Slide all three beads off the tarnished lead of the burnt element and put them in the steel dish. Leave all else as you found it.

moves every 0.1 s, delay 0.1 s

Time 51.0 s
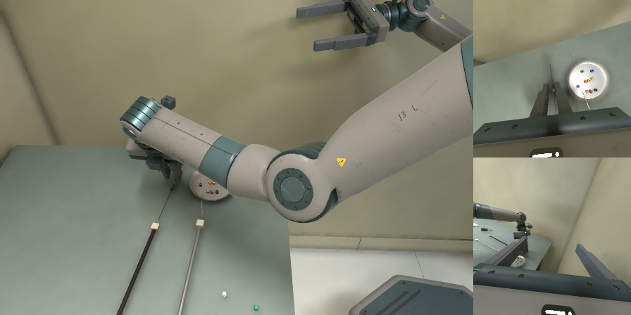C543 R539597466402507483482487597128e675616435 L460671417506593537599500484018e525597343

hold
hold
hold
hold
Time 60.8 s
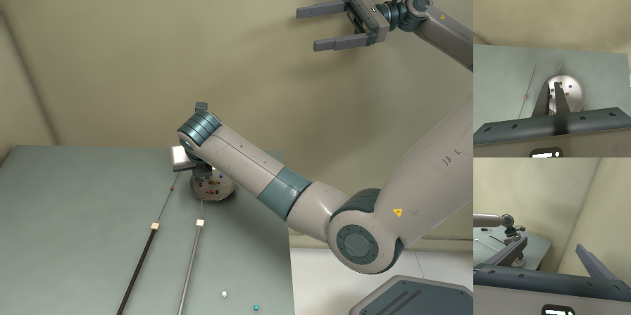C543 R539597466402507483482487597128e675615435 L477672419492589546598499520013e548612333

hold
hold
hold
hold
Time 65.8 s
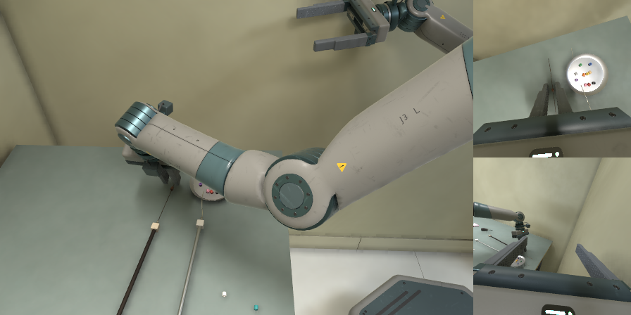C543 R539597466402507483482487597128e675616435 L459671413507593537598500483018e524596340

hold
hold
hold
hold
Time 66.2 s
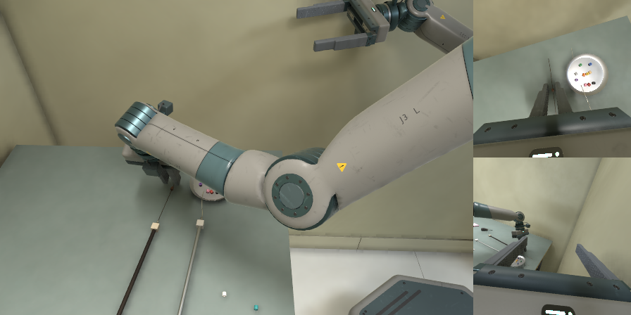C543 R539597466402507483482487597128e675616435 L459671413507593537598500483018e524596340

hold
hold
hold
hold
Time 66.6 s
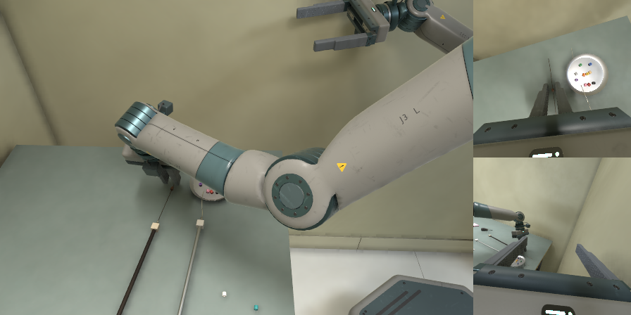C543 R539597466402507483482487597128e675616435 L459671413507593537598500483018e524596340

hold
hold
hold
hold
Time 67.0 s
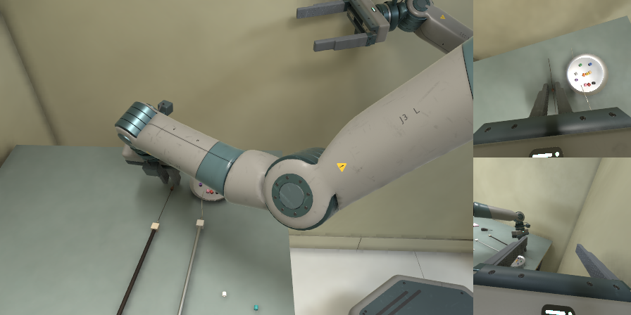C543 R539597466402507483482487597128e675616435 L459671413507593537598500483018e524596340

hold
hold
hold
hold
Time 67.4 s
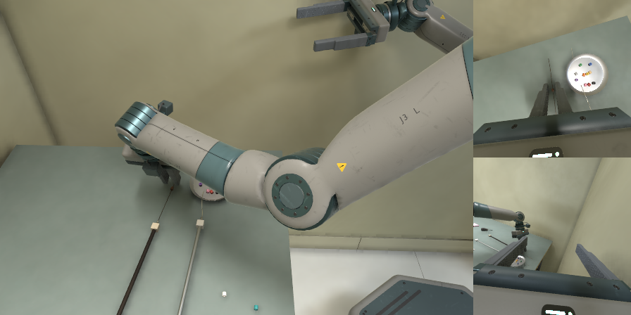C543 R539597466402507483482487597128e675616435 L459671413507593537598500483018e524596340

hold
hold
hold
hold
hold
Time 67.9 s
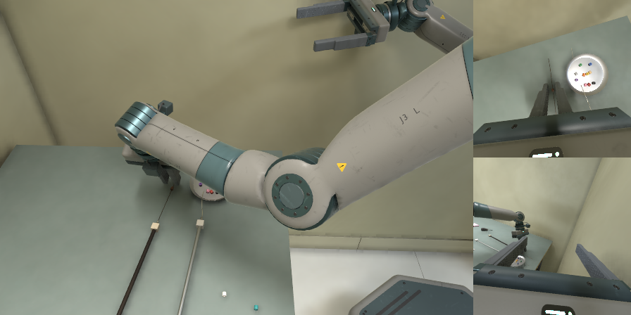C543 R539597466402507483482487597128e675616435 L459671413507593537598500483018e524596340

hold
hold
hold
hold
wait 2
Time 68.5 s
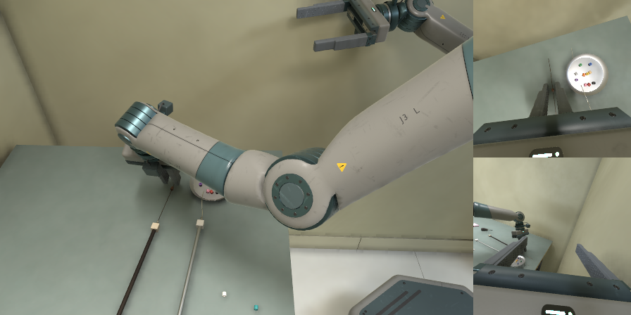C543 R539597466402507483482487597128e675616435 L459671413507593537598500483018e524596340

hold
hold
L501503500
L501507500
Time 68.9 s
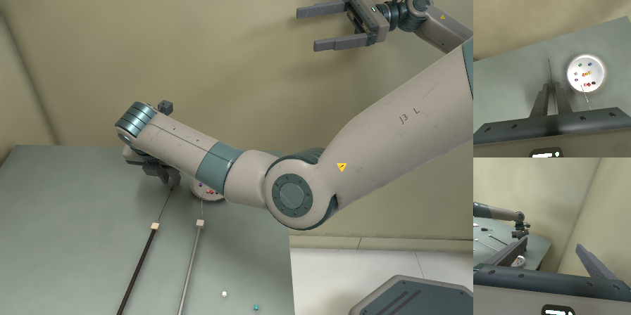C543 R539597466402507483482487597128e675616435 L459671413507593537598500483018e524596340

L502510500500499501500
L501510500
L502507500
hold
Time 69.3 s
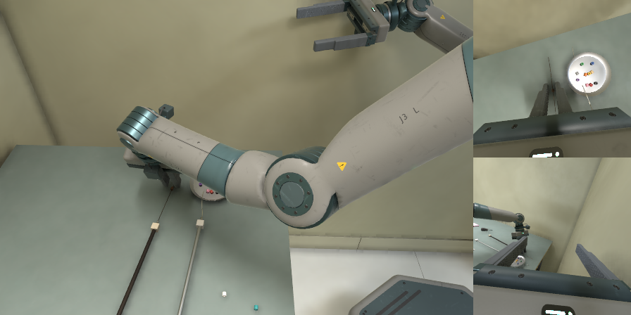C543 R539597466402507483482487597128e675616435 L459674413506593537599500483018e525597341

hold
L501499500500500500497
L501499500500500500496
hold
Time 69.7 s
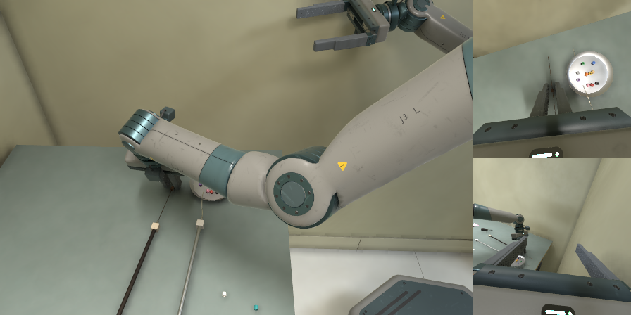C543 R539597466402507483482487597128e675616435 L459675413506593537599500484014e525597341

L501499500500500500497
hold
L501498499500500500497
hold
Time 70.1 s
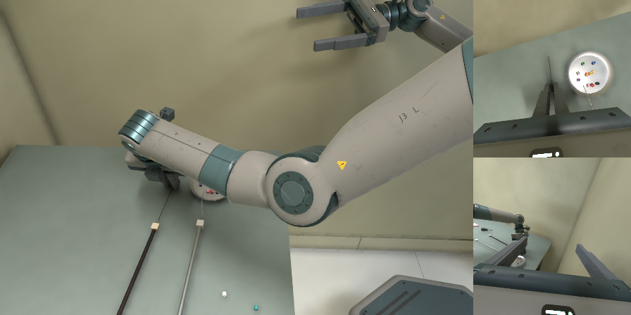C543 R539597466402507483482487597128e675616435 L459675413506593537599500483011e525597341

hold
hold
hold
L501499500500500500496
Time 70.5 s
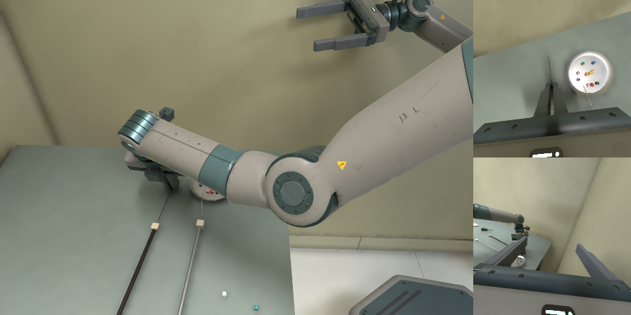C543 R539597466402507483482487597128e675616435 L459675413506593537599500483008e525597341

L502498502500500500497
L503498508
L505497516
L506497525
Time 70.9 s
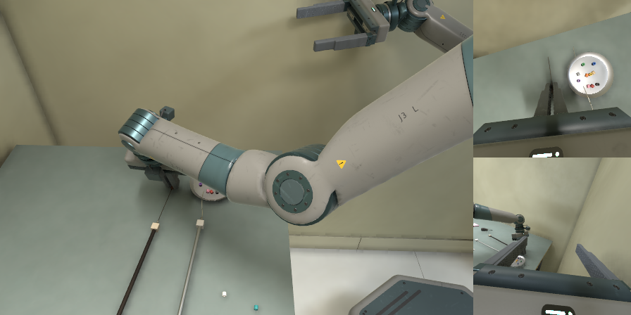C543 R539597466402507483482487597128e675616435 L460675414506593537599500483007e525597342

L507496531
L507497534
L507497535
L507497535
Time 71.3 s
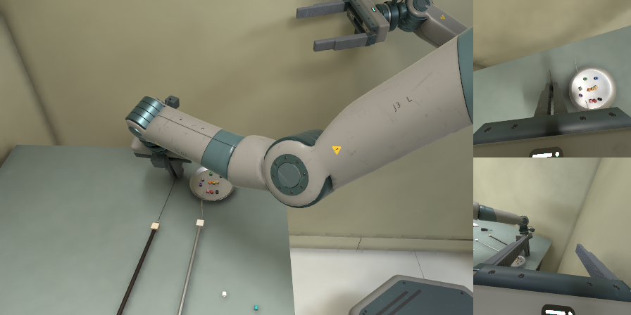C543 R539597466402507483482487597128e675616435 L461675424507593537599500483007e525596349

L507497535
L507497534500500501500
L507493530
L507484522
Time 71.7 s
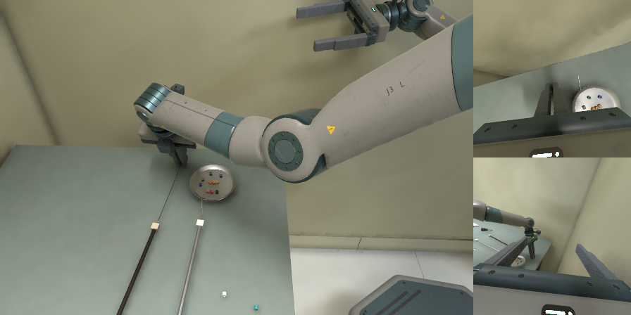C543 R539597466402507483482487597128e675616435 L463674436506593537599500483007e525593359

L510474510501498500500
L519470493502496500500
L529473477504494500500e520528452
L537481463505493500500
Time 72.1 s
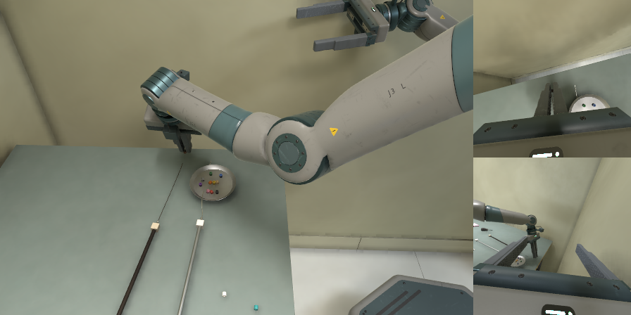C543 R539597466402507482482487597128e675616435 L468666438505592538599501487007e528598355

L541490454505493500500
L543497450505493499500
L542502451505493499500
L538509456504494499500
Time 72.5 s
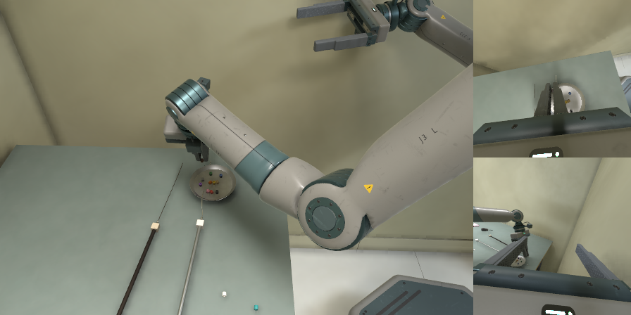C543 R539597466402507482482487597128e675615435 L479664425501590543600501494007e537606338

L532515464503496499500
L523516474502497500500
L516513483
L509508491501499500500
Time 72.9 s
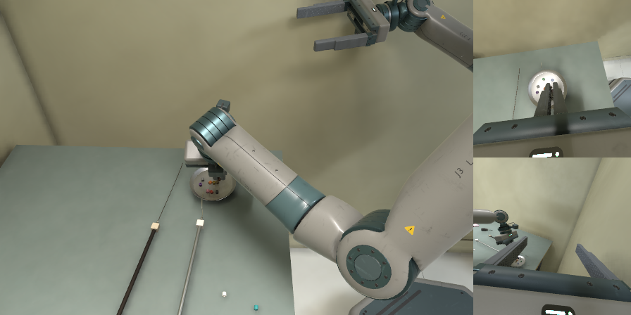C543 R539597466402507482482487597128e675615435 L489668413499589546600501499007e549612323

hold
hold
hold
hold
hold
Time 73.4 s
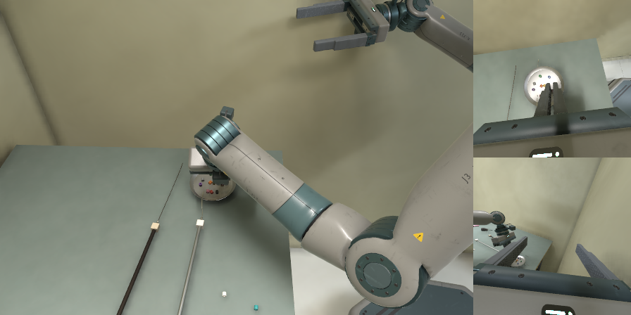C543 R539597466402507483482487597128e675615435 L490670412499588547600501500007e552613321

hold
L501502499
L501506499500501500500
L501507499
L501506499
hold
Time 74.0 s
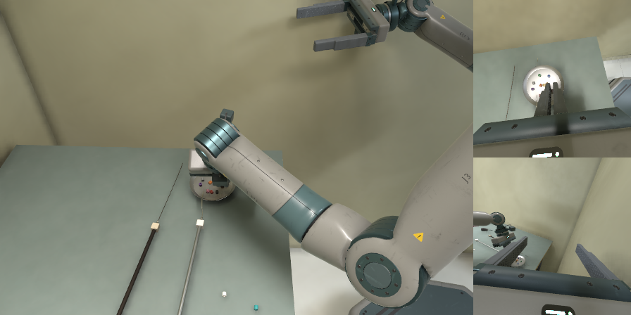C543 R539597466402507483482487597128e675615435 L490672412500588547600501499007e552613321

L501501499500500500506
hold
L501499500
hold
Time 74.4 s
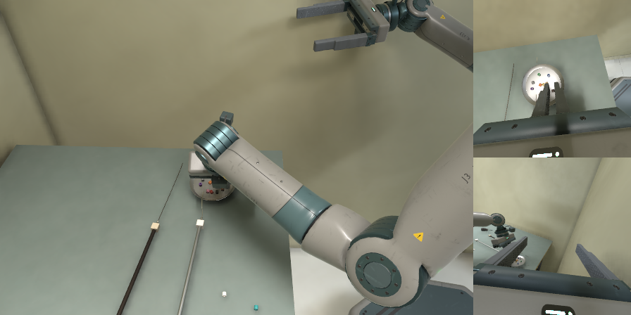C543 R539597466402507483482487597128e675615435 L490673411500588547600501499013e552613321

hold
hold
hold
L501492500
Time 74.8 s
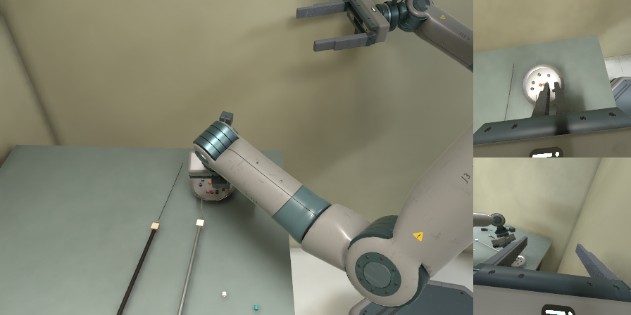C543 R539597466402507483482487597128e675615435 L490673412500588547600501499013e552613321

L501483499500500500540
L502468495500500500540
L505455488500500500540e492494484
L508450478500500500540
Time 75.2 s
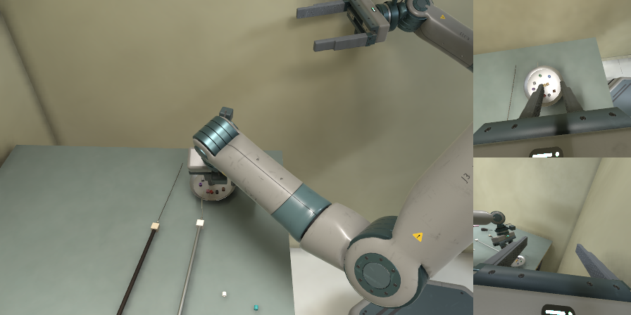C543 R539597466402507483482487597128e675615435 L490667411500588547600501499053e551612319

L511453469500500500540
L511464469500500500536
L509475476
L505486486
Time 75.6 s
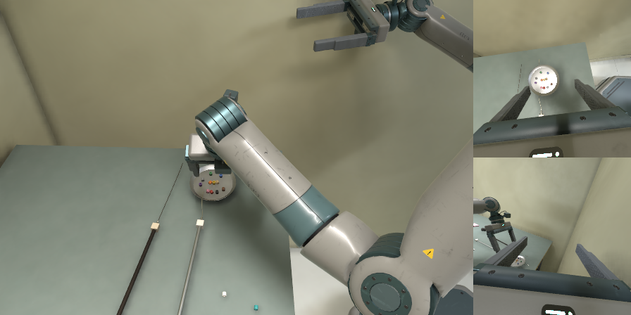C543 R539597466402507482482487597128e675615435 L493654403499588547600501500128e551610311

L503493494
hold
hold
hold
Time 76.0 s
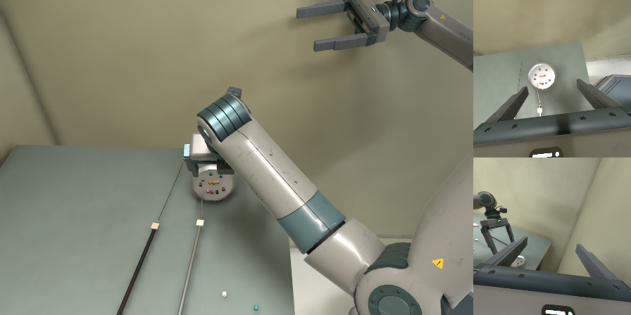C543 R539597466402507483482487597128e675615435 L494650400500588547600501499128e551610308

hold
hold
hold
hold
